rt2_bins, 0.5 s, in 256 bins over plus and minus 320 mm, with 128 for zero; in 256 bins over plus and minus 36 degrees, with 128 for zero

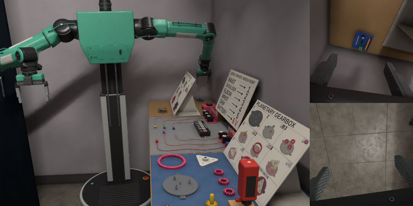R 455 -349 289, 0 0 -100, 0 100 0, 110. L -317 742 172, -29 1 -96, -5 -100 1, 80. Base. Camera 1675 65 563, -96 13 -26, 14 99 -3

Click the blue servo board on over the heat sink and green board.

0 128 128 128 128 128 128 0 111 127 89 129 132 107 70 128 128 128
